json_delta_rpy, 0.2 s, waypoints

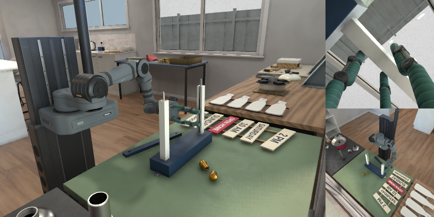R 456 392 130, 100 4 1, -4 100 0, 56. Base. Camera 944 -416 489, -62 71 -32, 76 65 -2

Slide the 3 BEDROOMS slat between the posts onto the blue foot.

{"arm": {"position": {"x": -5.1, "y": -0.3, "z": -0.5}, "rotation": {"roll": 0.0, "pitch": 0.1, "yaw": 0.0}}, "base": {"forward": 0.0, "left": 0.1, "turn_left": 0.0}}
